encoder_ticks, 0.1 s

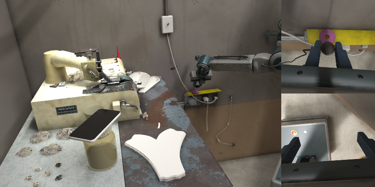R joints -10 0 124 0 -114 0, 360 -240 740, 0 0 -100, 0 -100 0, 110. L joints 28 -5 55 27 -58 -57, 719 89 648, 41 -46 -79, -75 -66 0, 26. Torso joints 730. Camera 117 1360 1212, 58 -71 -40, -79 -60 -8
1937,2047,3454,2046,753,2047,110,2363,1992,2674,2355,1385,1400,26,730

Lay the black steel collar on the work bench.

1936,2047,3455,2046,753,2047,110,2312,2028,2819,2371,1297,1434,20,730
